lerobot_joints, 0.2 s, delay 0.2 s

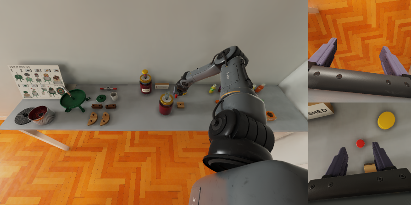R joints 16 92 -73 80 -22 -13 -28, 253 -773 85, 16 -41 -90, -93 -37 0, 55. L joints 25 4 5 80 43 -102 137, 564 343 150, 11 -9 -99, 8 -99 10, 94. Torso joints 548. Base. Head -68 54. Camera 188 -68 872, 22 -55 -81, -93 -38 0
{"right_j1.pos": 16.1, "right_j2.pos": 91.7, "right_j3.pos": -72.9, "right_j4.pos": 80.1, "right_j5.pos": -21.5, "right_j6.pos": -13.1, "right_j7.pos": -28.2, "right_grip.pos": 58, "left_j1.pos": 25.0, "left_j2.pos": 4.4, "left_j3.pos": 4.8, "left_j4.pos": 79.5, "left_j5.pos": 42.8, "left_j6.pos": -101.9, "left_j7.pos": 136.8, "left_grip.pos": 100, "t1.pos": 547.9, "forward.pos": 0.0, "left.pos": 0.0, "turn_left.pos": 0.0, "pan.pos": -67.9, "tilt.pos": 53.8}

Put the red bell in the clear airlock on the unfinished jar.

{"right_j1.pos": 16.0, "right_j2.pos": 86.5, "right_j3.pos": -72.6, "right_j4.pos": 72.2, "right_j5.pos": -20.8, "right_j6.pos": -11.1, "right_j7.pos": -30.8, "right_grip.pos": 38, "left_j1.pos": 25.0, "left_j2.pos": 4.4, "left_j3.pos": 4.8, "left_j4.pos": 79.5, "left_j5.pos": 42.8, "left_j6.pos": -101.9, "left_j7.pos": 136.8, "left_grip.pos": 100, "t1.pos": 547.9, "forward.pos": -0.1, "left.pos": 0.0, "turn_left.pos": 0.0, "pan.pos": -67.9, "tilt.pos": 53.8}
